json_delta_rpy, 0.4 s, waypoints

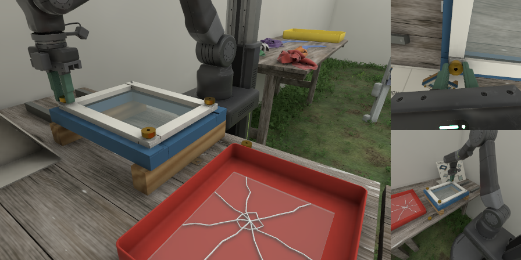R 612 -109 121, 0 0 -100, -19 98 0, 25. Base. Camera 905 496 336, -73 -51 -46, -58 82 1

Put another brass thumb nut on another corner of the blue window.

{"arm": {"position": {"x": 0.1, "y": 0.8, "z": 0.4}, "rotation": {"roll": -0.1, "pitch": -0.4, "yaw": 0.0}, "grip": 0.36}, "base": {"forward": -0.2, "left": 0.1, "turn_left": 0.0}}
